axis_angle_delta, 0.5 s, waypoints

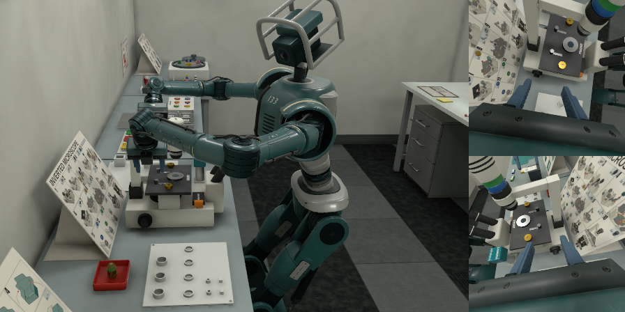R 524 -170 250, 0 78 -62, 100 0 1, 52. L 500 171 263, -1 -51 -86, -100 0 1, 60. Base. Camera 367 1456 847, -8 -92 -39, -100 8 3

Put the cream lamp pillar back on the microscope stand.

right position: -0.1 -0.2 0.2; rotation: 0.04 1.00 0.07 1.1
left position: 0.0 0.0 0.0
base: 0.0 0.0 0.0
